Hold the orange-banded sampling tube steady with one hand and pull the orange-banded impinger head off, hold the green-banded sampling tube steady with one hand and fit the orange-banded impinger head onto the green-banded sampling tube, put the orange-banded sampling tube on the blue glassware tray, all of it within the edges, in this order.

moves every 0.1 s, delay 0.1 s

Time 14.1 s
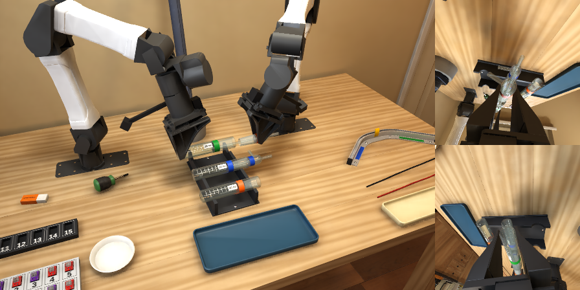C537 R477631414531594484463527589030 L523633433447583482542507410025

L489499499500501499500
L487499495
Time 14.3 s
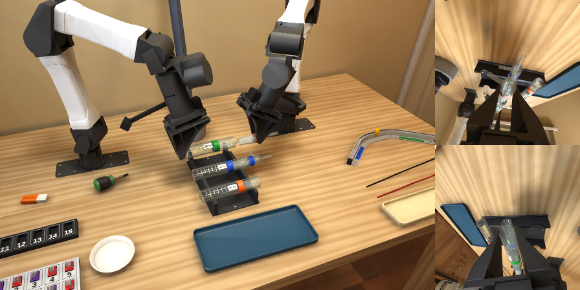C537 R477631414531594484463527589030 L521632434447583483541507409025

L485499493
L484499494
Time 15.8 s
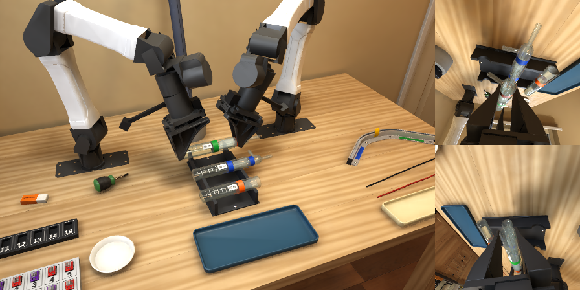C537 R477631414531594485463527589030 L509632430447583483540507409025

R567479513507492469500 L458470469483507522500
R579472515508491463500 L450463464480509526500
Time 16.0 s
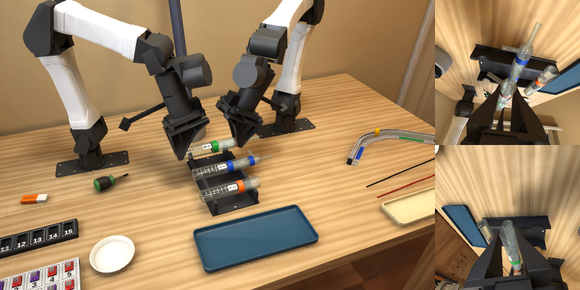C537 R477631414532593485463527589030 L509632429446583483540507409025

R591465519509489457500 L443455459476511530500
R600459521510487452500 L438448456474513534500
R602458521510486451500 L437447455473513534500
R599459521510487453500 L439449457
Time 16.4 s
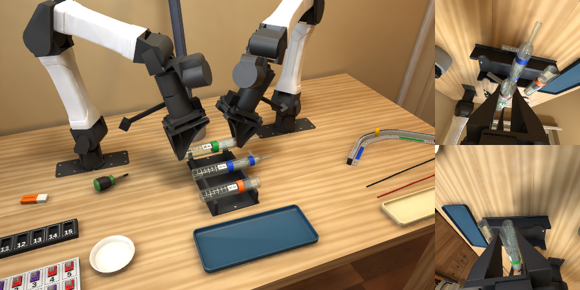C537 R478631414533593485463527589030 L508632429445582483539507408025

R587466518509489459500 L446456461477510529500
R574474514507491466500 L455465467481508524500
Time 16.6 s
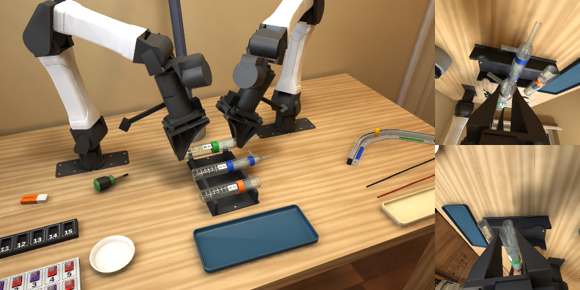C537 R478631414533593485463527589030 L508632429445582483540507408025

R560481511506493473500 L464473473485506519500
R545487508505495479500 L473481479489504514500
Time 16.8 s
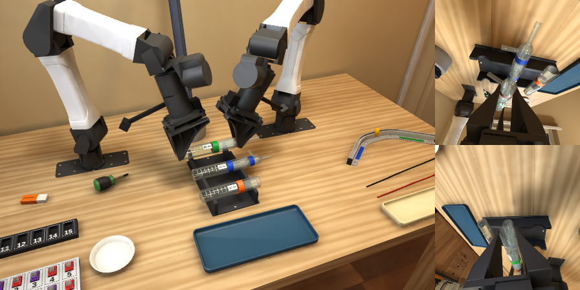C537 R477631414532593485463527589030 L509632429446582483540507409025

R531493505503497486500 L483488486493503509500
R519497503502499492500 L491493492496501505500
R516498503502499493500 L493495493497501504500
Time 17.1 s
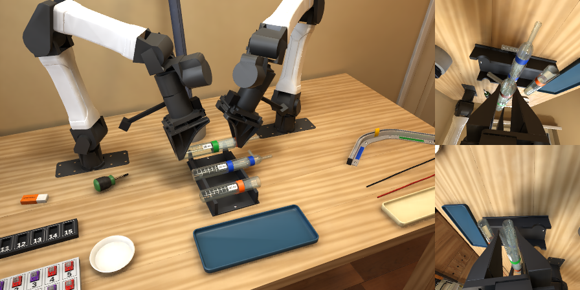C537 R477631414532594485462527589030 L509632429447583483540507409025

hold
hold
hold
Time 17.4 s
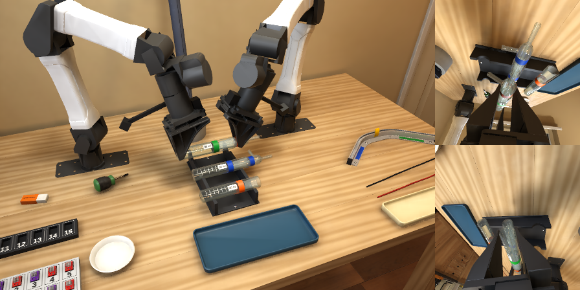C537 R477631414531594485463527589030 L510632429447583483540507409025

hold
L491495493497501505525
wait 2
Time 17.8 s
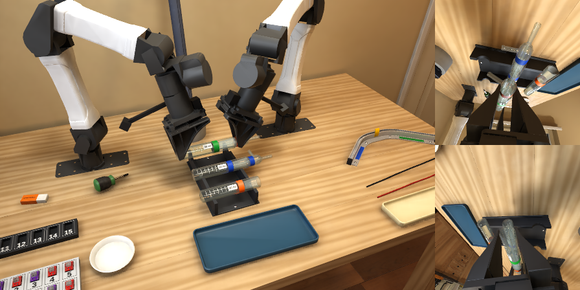C537 R478631414533593485463527589030 L509632429446582483540507409040

R510498501
R504499500500500499500 L499498500500500500500
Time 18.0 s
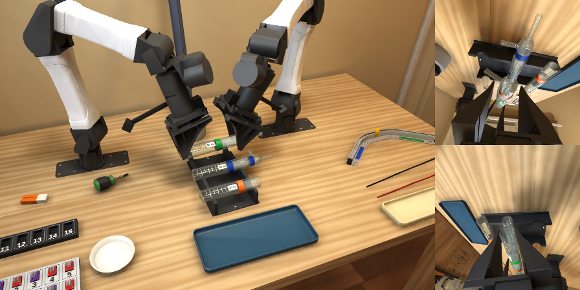C537 R479631414535593486463527589030 L508631428445581482540506408050

R496501500499500502500 L503499505503500498500
R493501499499501503500 L506494507504500497500
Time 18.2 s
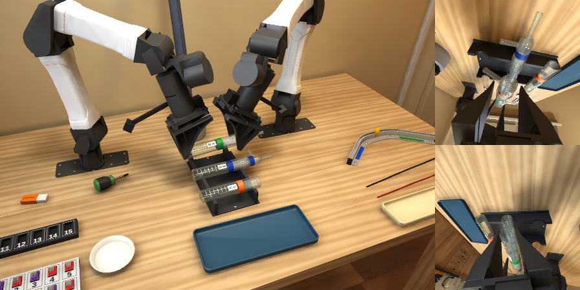C537 R479631414535593486463527589030 L508631428445581482540506408050

R495501499 L505483505
R500500505 L511475505
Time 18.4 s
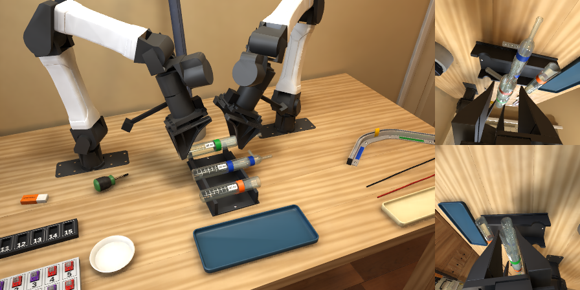C537 R477632414532594485462527589030 L509630430447583484540508409050

R502499515 L524474507500500499500
R504499526 L524484498501500497500
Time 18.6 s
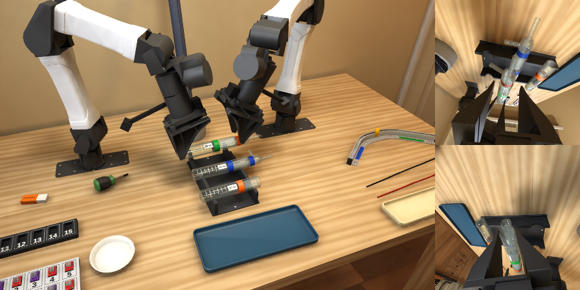C537 R477632416532594485462527589030 L512625430447583484540508409050

R504501538 L507500477502500496500
R504510538 L490512459502500495500
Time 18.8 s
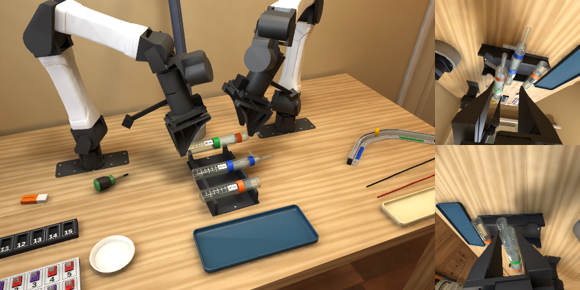C537 R477632419532594485462527589030 L516622431448584485540508409050

R503524528 L481518451502500494500
R503532515 L479519451502500494500
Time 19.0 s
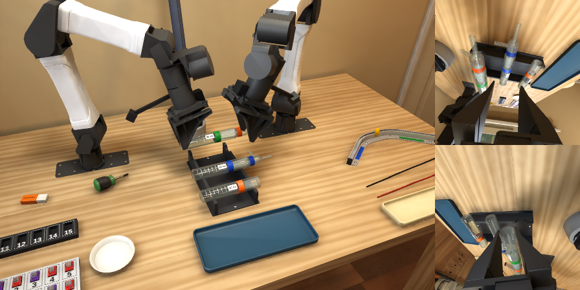C537 R478633427532594485462527589030 L514624423451586486540508409050

R503530506 L479519453503500494500
R503522502 L482516460503500495500
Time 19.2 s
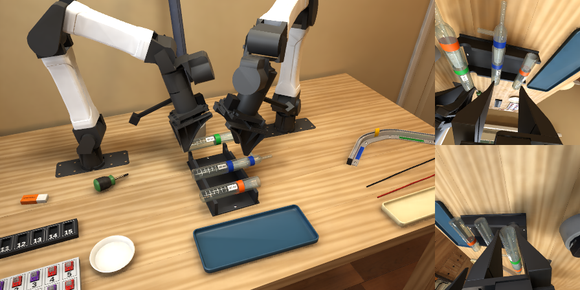C537 R478639430531594485462527589030 L510627414454588487541507409050

R503516500 L487513469502500496500
R503510499500501499520 L492508481
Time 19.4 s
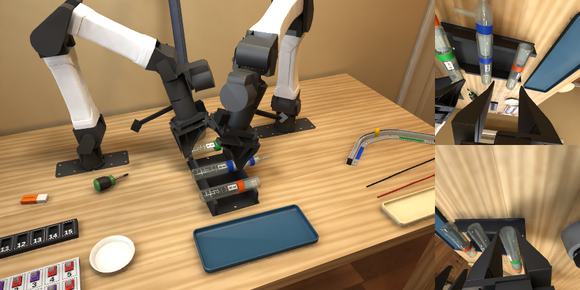C537 R478644431531594485462527589030 L506631404458590489541508409050

L496505491
R501502500
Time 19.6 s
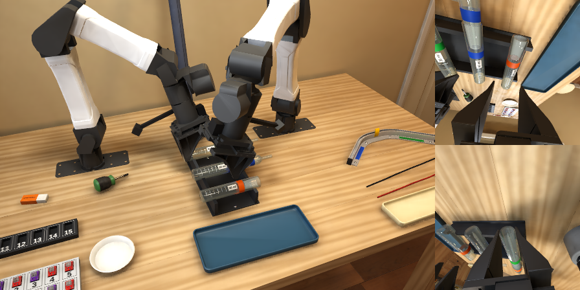C537 R478646431532594485463527589041 L504633401459590489541508409050

hold
R500495501
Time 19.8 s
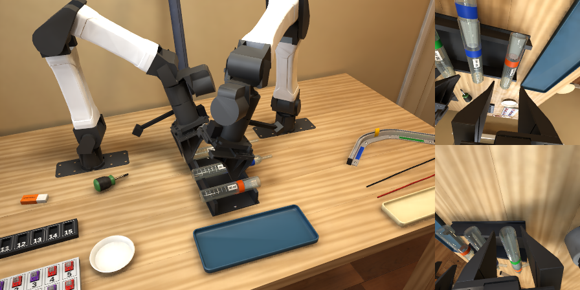C537 R478646431532594485463527589050 L504633401459591489541508409050

R499486503
R495474504
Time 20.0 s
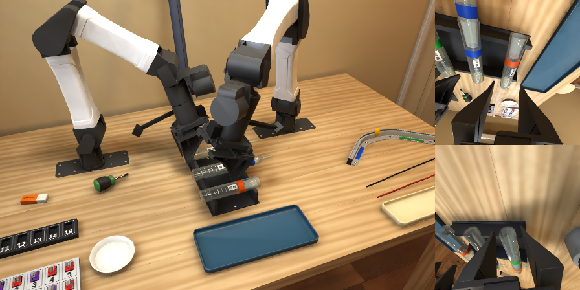C537 R478645431532594485463527589050 L504633401459591489541508409050

R489464504
R478464498
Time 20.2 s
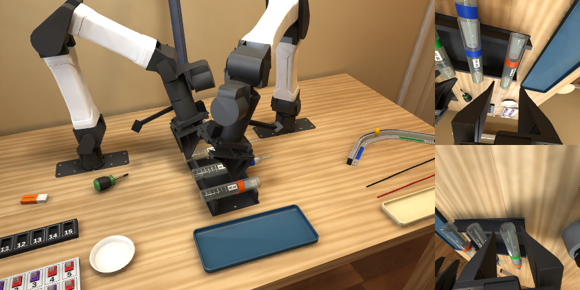C537 R478640432532593485463527589050 L504633401459591489541508409050

R466472489
R459481482499499501500
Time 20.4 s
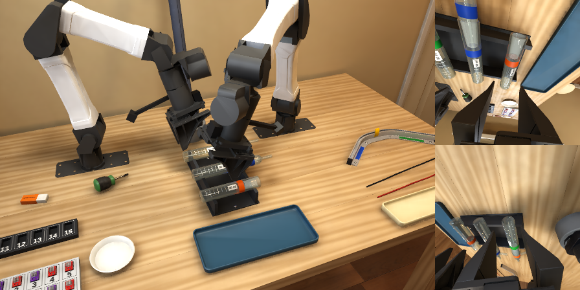C537 R475635432532593485463527589050 L504633401459591489541508409050

R458487478
R464490481
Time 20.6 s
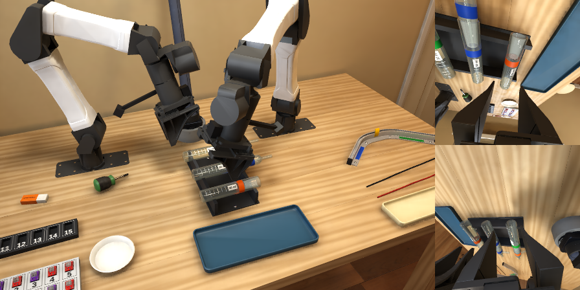C537 R467631428532593485463527589050 L504633401459591489541508409050

R473493485500500501500
R483496491
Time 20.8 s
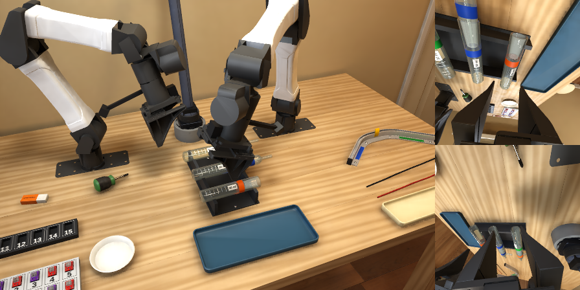C537 R459628424532594485462527588050 L504633401459591489541508409050

R491498495
hold
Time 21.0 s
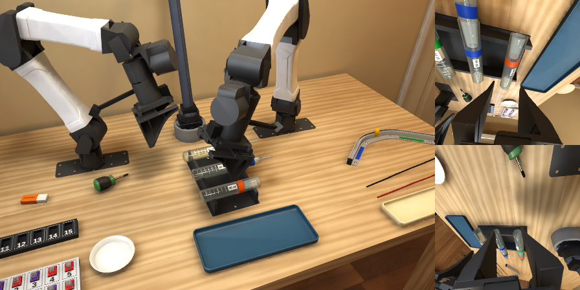C537 R457628422531594484462527588050 L504633401459591489541508409050

hold
hold
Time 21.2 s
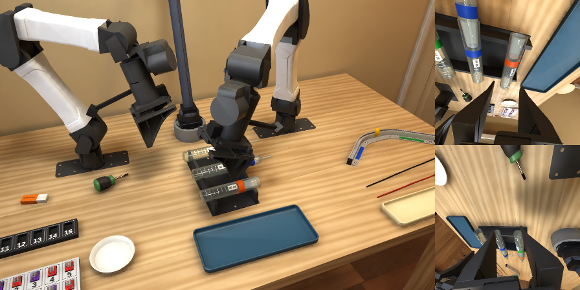C537 R456627422531594484462527588050 L504633401459591489541508409050

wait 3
L500511500500500499500
L501522499
L501528499500499499500
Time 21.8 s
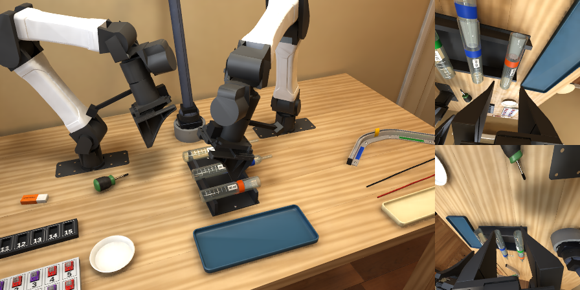C537 R456627422531594484462527588050 L504634401459591489541508409050

L500527500500499500494
L500524500
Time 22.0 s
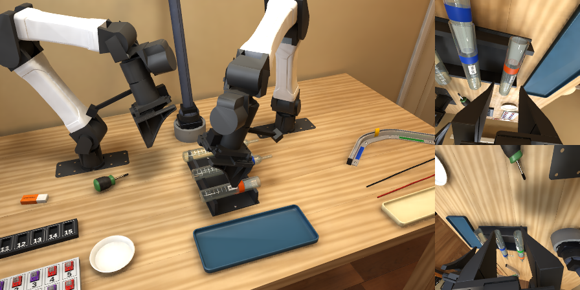C537 R456627422531594484462527588050 L504639401460591489541507409050

L500520500
L500513500
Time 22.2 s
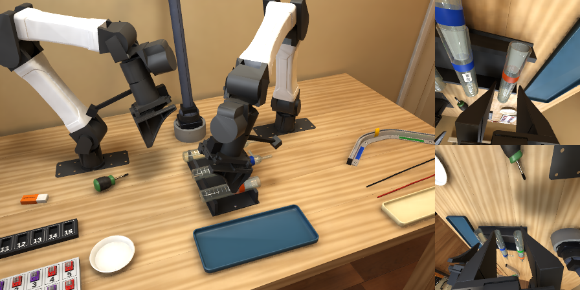C537 R456627422531594484462527588050 L504644401460591489542508409044

hold
hold
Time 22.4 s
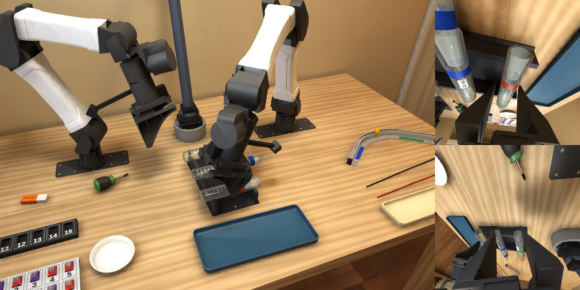C537 R456627422531594484462527588050 L504647401460591489542507409044

L501501500500500499460
L500501500500500499460
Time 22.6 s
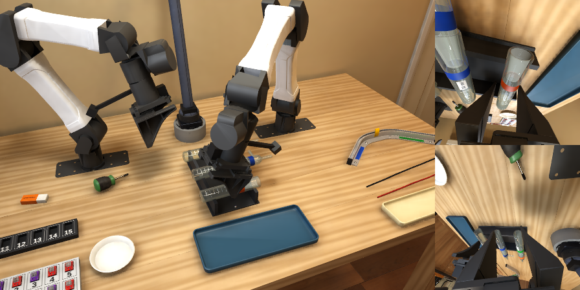C537 R456627422531594484462527588050 L504647401460591489542507409044

L500501500500500500460
L500501501500500500490
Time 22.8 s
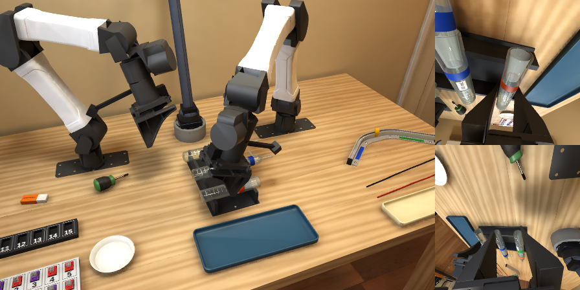C537 R456627422531594484462527588050 L504647401460591488542507409030

L500499501500500500490
L500490501500500500490
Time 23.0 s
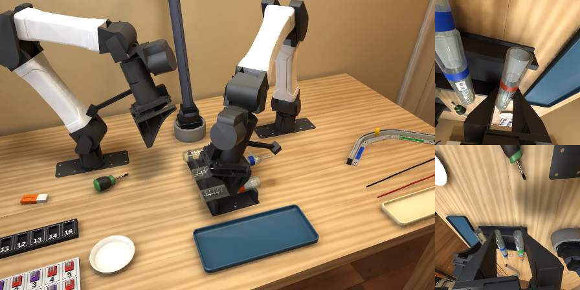C537 R456627422531594484462527588050 L504647401460591488542507409029

L501479500
L503468493
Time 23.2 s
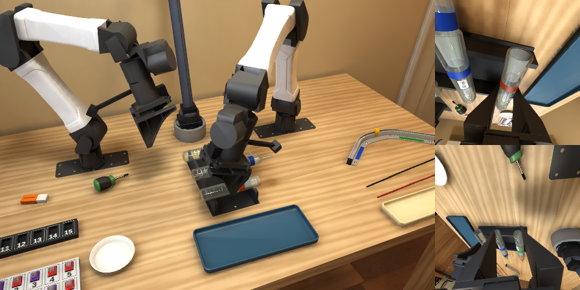C537 R456627422531594484462527588050 L505644401460591488542507409029

L506464486500501500500
L513476472500502500500
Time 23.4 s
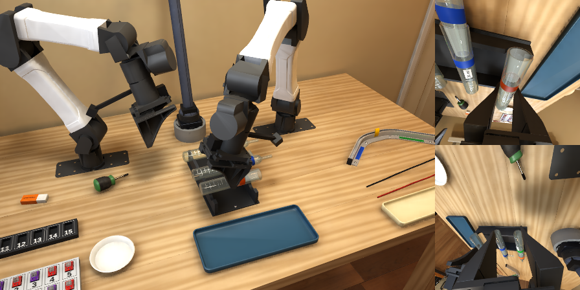C537 R456627422531594484462527588050 L505639399460591488542507409029

L519493461
L523505454500503500500
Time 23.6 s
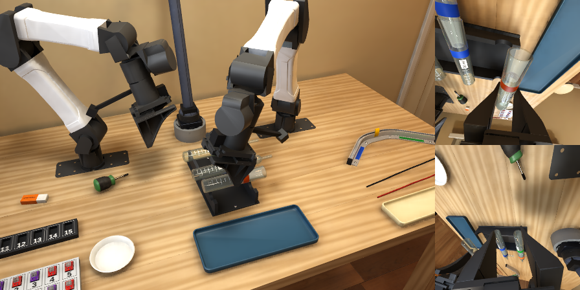C537 R456627422531594484462527588050 L508635393460591489541507409029

L524509453
L521517459500502501500
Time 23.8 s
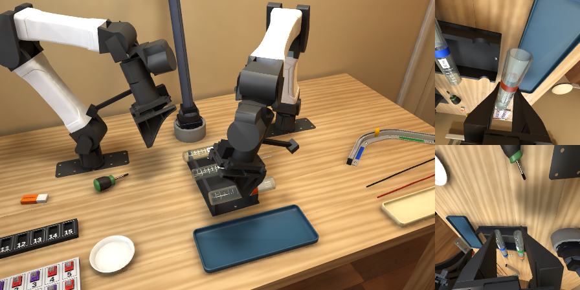C537 R456627422531594484462527588050 L513636382460591489539506408029

L516525468501502500500
L510526481
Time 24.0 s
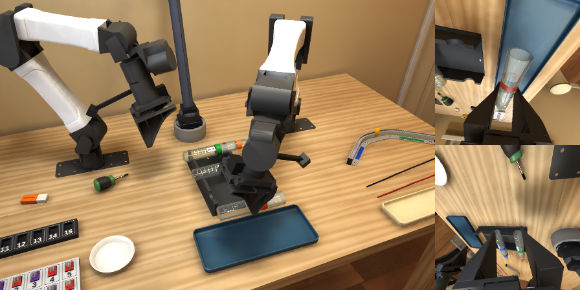C537 R456627422531594484462527588050 L517641376460591490538507408029

L505522491
L501513497500500501500
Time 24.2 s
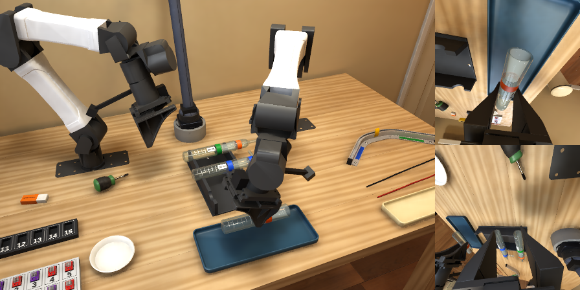C537 R456627422531594484462527588050 L518644374460591491537507407029

hold
hold
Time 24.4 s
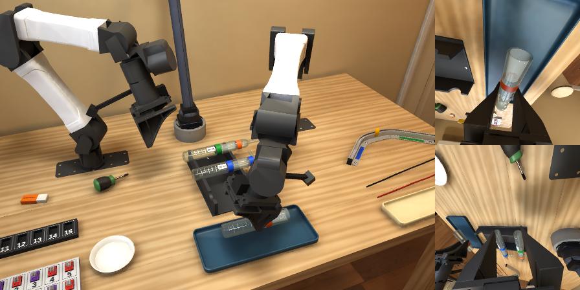C537 R456627422531594484462527588050 L518647373460591491537507408029

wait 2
L501507498499500500500
L502513497
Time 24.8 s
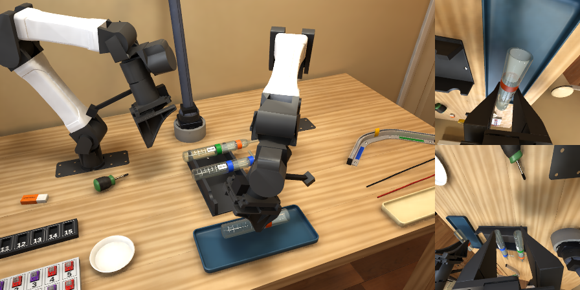C537 R456627422531594484462527588050 L518647373460591491537507408029

L501515498499500500500
L500513499
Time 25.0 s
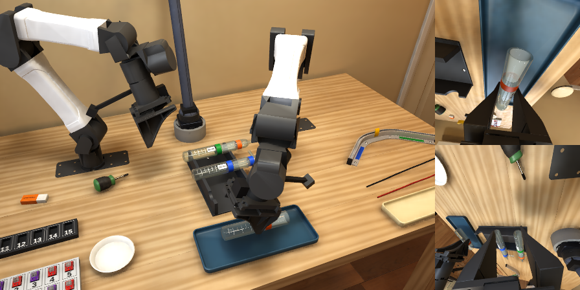C537 R456627422531594484462527588050 L518650373460591490538506408029

L500512499
L500511499
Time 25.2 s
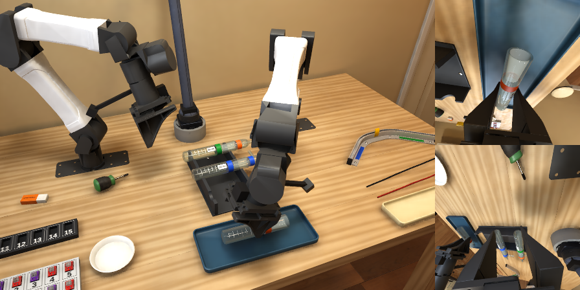C537 R456627422531594484462527588050 L518652373460591490537506408029

L500508499
hold
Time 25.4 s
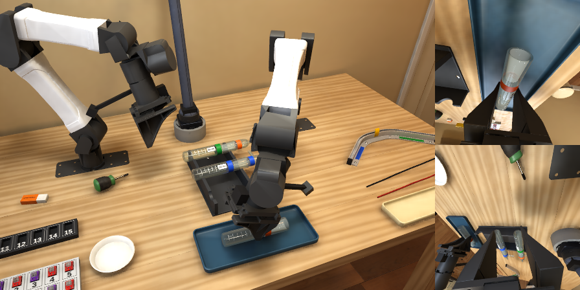C537 R456627422531594484462527588050 L518653373459591490537506407029

hold
L501503500500500499510
L501504500500500499504
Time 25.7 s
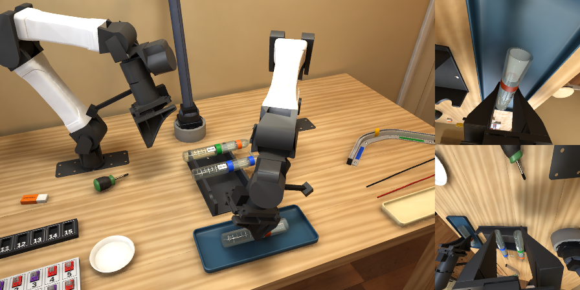C537 R456627422531594484462527588050 L518653372459591489537506407029

L501502500500500499512
L501497499
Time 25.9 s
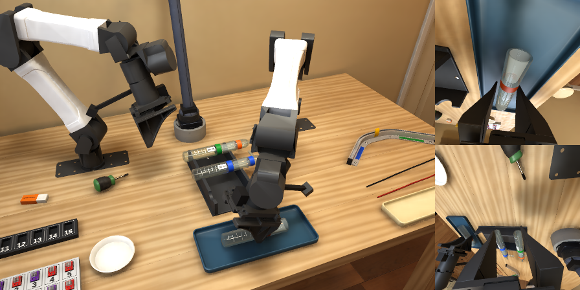C537 R456627422531594484462527588050 L518654373460591490537506407035

L501491499
L500485499
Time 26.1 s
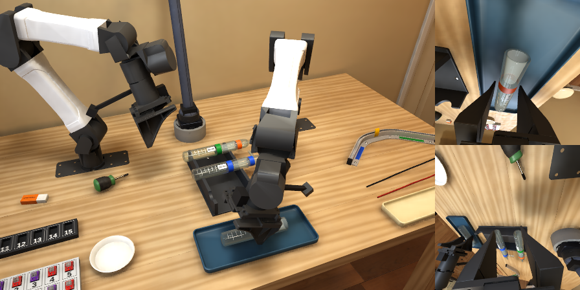C537 R456627422531594484462527588050 L518653373460591490537506407046

L502476500
L504466501
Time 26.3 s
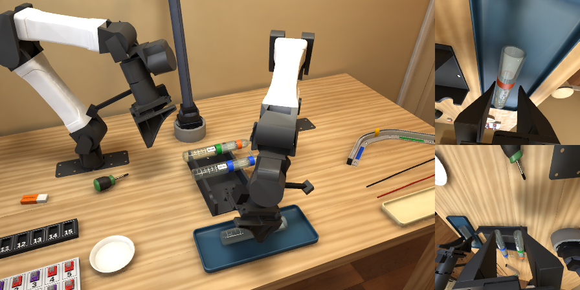C537 R456627422531594484462527588050 L518651372460591490537506407046

L508461502500500500508
L513461504
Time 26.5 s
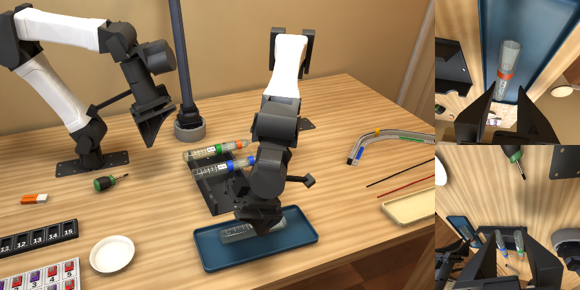C537 R456627422531594484462527588050 L519645373460591490537506407046

L514467505500500500508
L512475505
